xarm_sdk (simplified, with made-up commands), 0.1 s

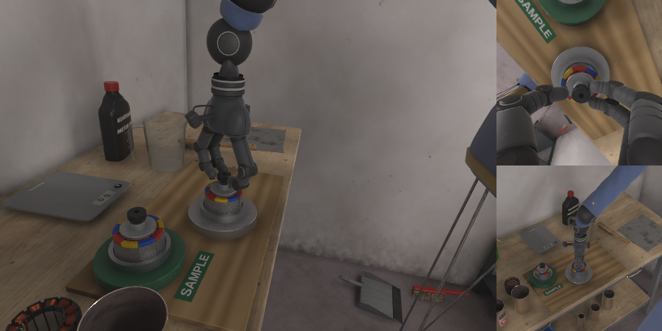R 665 67 107, 0 0 -100, 81 -58 0, 32, tips 0 -28 158, 15 26 160, -15 27 160. Camera 494 572 399, 21 -88 -43, -96 -27 7
arm.set_servo_cartesian([664.8, 66.7, 107.4, -179.8, 0.1, 54.2])
arm.set_gripper_position(180)
arm.move_thumb(0.0, -28.1, 158.3)
arm.move_index(15.2, 26.2, 160.1)
arm.move_middle(-15.2, 26.9, 160.1)

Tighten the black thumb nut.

arm.set_servo_cartesian([664.6, 66.3, 107.5, -179.8, 0.1, 77.2])
arm.set_gripper_position(182)
arm.move_thumb(0.0, -28.0, 158.3)
arm.move_index(15.2, 26.3, 160.0)
arm.move_middle(-15.2, 27.9, 160.0)
